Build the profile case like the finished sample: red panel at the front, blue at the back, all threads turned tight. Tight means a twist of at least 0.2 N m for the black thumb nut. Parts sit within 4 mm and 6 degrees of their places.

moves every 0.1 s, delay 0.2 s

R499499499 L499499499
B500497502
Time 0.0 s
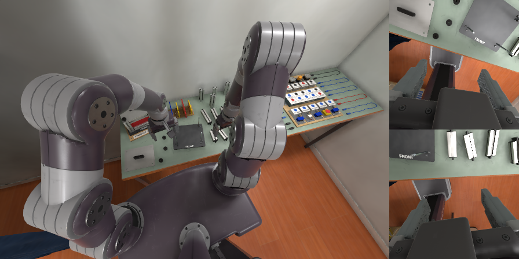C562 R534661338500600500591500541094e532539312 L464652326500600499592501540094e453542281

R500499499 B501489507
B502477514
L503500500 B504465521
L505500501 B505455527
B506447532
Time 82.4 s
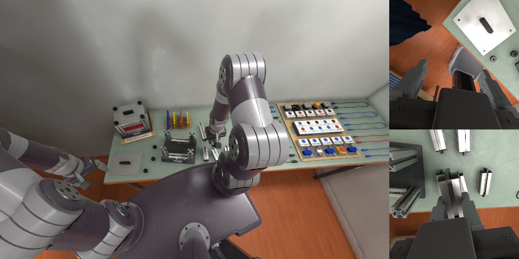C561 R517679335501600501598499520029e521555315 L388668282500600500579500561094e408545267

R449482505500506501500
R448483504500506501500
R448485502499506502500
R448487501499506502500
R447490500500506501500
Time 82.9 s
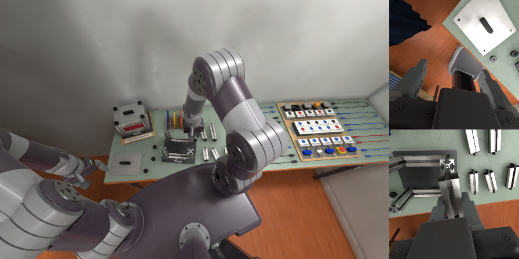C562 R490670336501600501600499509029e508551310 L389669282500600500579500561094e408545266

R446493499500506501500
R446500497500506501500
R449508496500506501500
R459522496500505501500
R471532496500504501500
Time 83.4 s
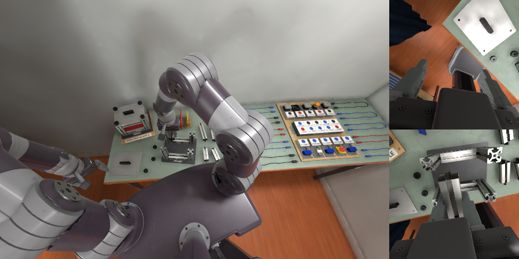C562 R462669335501600501600499498029e493555309 L389669282500600500579500561094e408545266

R485531497
R496524498
R501513499
R501504499500501501500
hold
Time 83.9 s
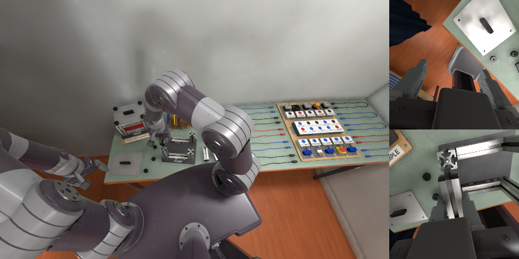C562 R454682334500600500600500494029e485565311 L389669282500600500579500561094e408545266

hold
R501500500
R502501501
R502502501
R501503500
R501504500
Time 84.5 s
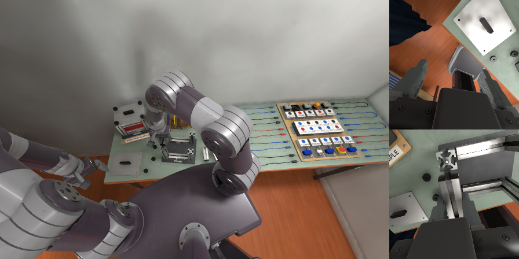C562 R454683334500600500600500494029e484566312 L389669282500600500579500561094e408545266

R501504500
R501504499
R501505499
R502504500
R502502500
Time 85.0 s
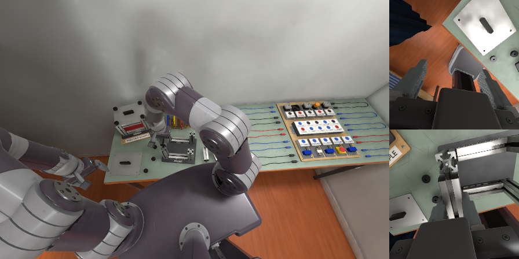C562 R454685334500600500600500494029e483569313 L389669282500600500579500561094e408545266

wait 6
R502499499
hold
hold
hold
R501508499
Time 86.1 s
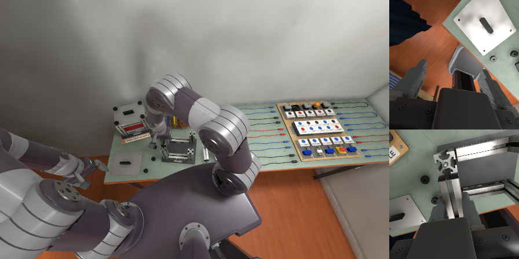C562 R454686334500600500600500494029e483569313 L389669282500600500579500561094e408545266

R501518499
R501529500
R501535500
R502538500
R502536499
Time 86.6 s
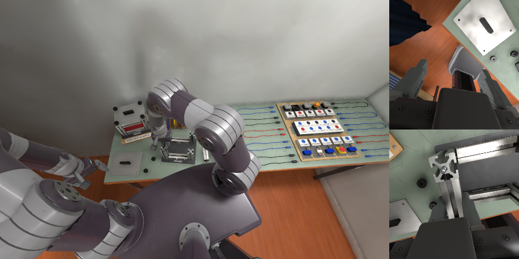C562 R454698334500600500600500494029e480578316 L389669282500600500579500561094e408545266

R501529499
R501521499
R501512500
R501506500
R501502500
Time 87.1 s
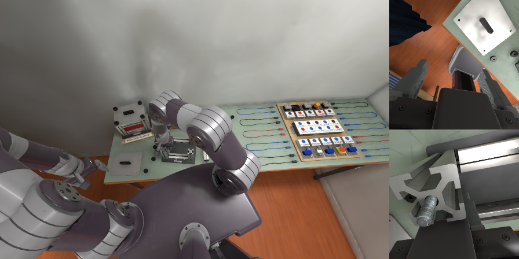C562 R454712334500600500600500494029e477591318 L389669282500600500579500561094e408545266

hold
hold
R501500500501500500515
hold
R501499499
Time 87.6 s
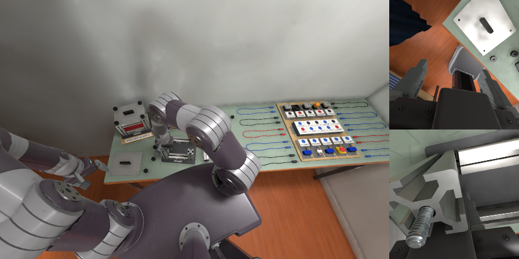C562 R454713334500600501600500494038e476591318 L389669282500600500579500561094e408545266

hold
R501497499
R501487499
R501474500
R501460500
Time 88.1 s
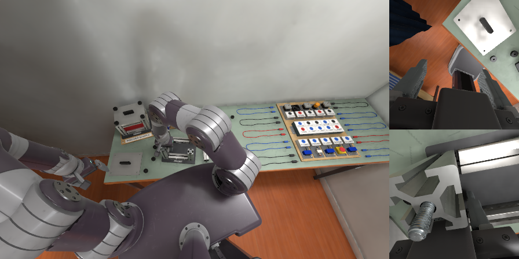C562 R454711334500600501600500494044e477590318 L389669282500600500579500561094e408545266

R502450499
R505446499499499500500
R511450499
R526460498499499500500
R542472496500498499503
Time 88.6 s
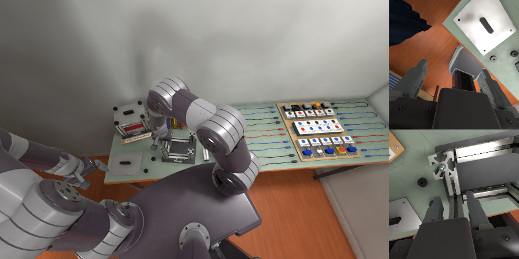C562 R455689334499600501600501494044e482573314 L389669282500600500579500561094e408545266

R552485495500498499500
R556495494499498499500
R557501494499498499500
R557505494500497499500
R557508494
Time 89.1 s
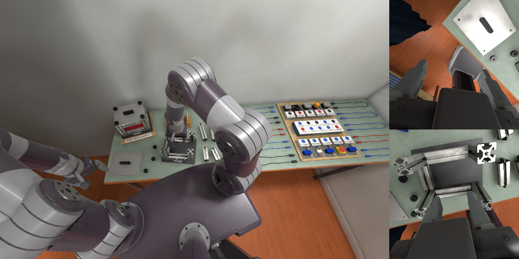C561 R481679332499600500600501498047e499558313 L388669282500600500579500561094e408545266

R556510494500498499500
R556513494500498499500e531507511
R556514494500497499500e535511509 Le502501498
R556516494
R554517494500498500500
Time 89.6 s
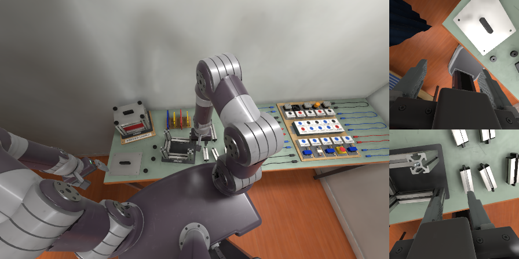C562 R510684330500600500600500503047e515559318 L388667282500600500579500561094e409545266

R552519494500497500500
R551519496
R550521496500498499500
R547523496500498499500
R536523498500498499500
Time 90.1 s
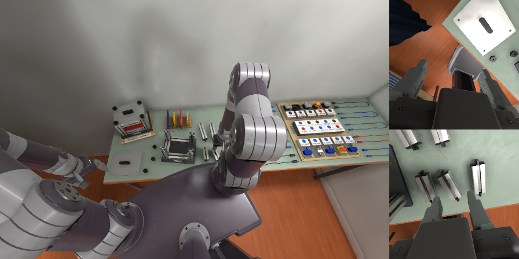C562 R537695328499600500600501507047e537569322 L388667282500600500579500561094e408545266

R524519499
R512511500
hold
R501500500
hold
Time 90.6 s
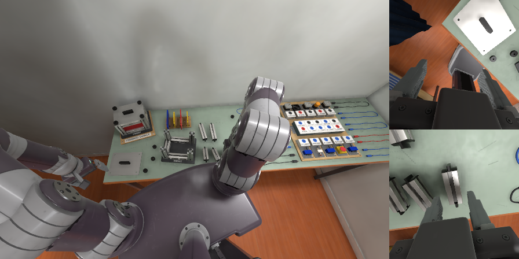C562 R548704327500600500600500509047e546577319 L388667282500600500579500561094e408545266

hold
hold
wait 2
R499500500
hold
hold
